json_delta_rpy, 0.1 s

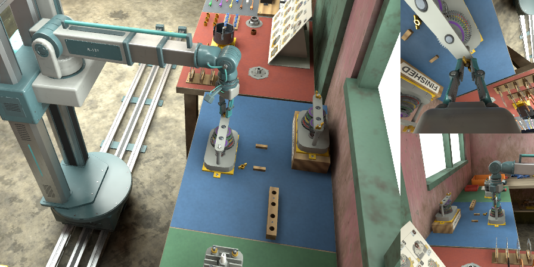R 695 -97 136, 0 1 -100, -85 53 0, 14. Camera 788 -1183 1134, -12 69 -72, 99 17 0

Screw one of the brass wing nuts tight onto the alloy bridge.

{"arm": {"position": {"x": 0.4, "y": -0.1, "z": -0.1}, "rotation": {"roll": 0.0, "pitch": 0.5, "yaw": -12.9}, "grip": 0.07}}
